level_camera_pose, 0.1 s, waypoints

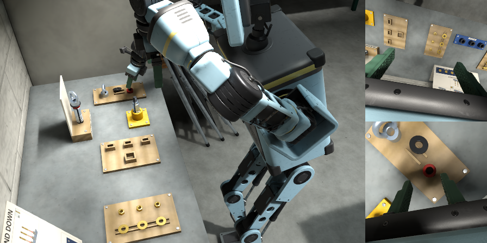R -261 1031 1440, -33 94 13, 35 -1 94, 53. L -93 594 881, 0 100 1, 22 1 -98, 110. Base. Camera 1109, -2 66 75, 100 3 0
R435758610467594513535499594053 L477649470500600501522501402110 B500500500

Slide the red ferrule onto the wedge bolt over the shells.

R432765614461591512528499596053 L477649470500600501522501403110
